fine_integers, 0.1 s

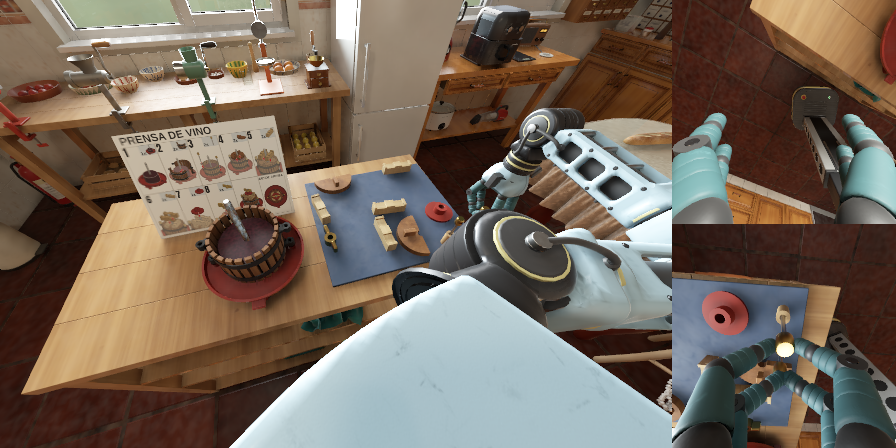R 123 -588 148, 4 9 -99, -91 41 0, 13, tips 19 -14 130, 19 16 130, -19 5 127, -19 -5 127. L 327 307 345, 0 0 -100, 0 -100 0, 112, tips 19 66 131, 19 -66 131, -19 -66 131, -19 66 131. Base. Head -44 52. Camera 105 -53 584, 44 -43 -79, -69 -72 0
12260,-58842,14825,-16620,25613,836,1314,1852,-1357,12976,1857,1577,13021,-1857,504,12672,-1857,-512,12672,32706,30656,34489,-31415,2,21,11170,1857,6610,13104,1857,-6615,13100,-1857,-6615,13101,-1857,6613,13102,0,0,0,-7679,9077

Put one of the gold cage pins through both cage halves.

12253,-58865,17242,-16610,25630,869,19,1852,705,11993,1857,-1621,11219,-1857,-1577,11379,-1857,1582,11367,32691,30691,34481,-31426,2,15,11170,1857,6610,13104,1857,-6615,13100,-1857,-6615,13101,-1857,6613,13101,-3,-6,0,-7674,9076
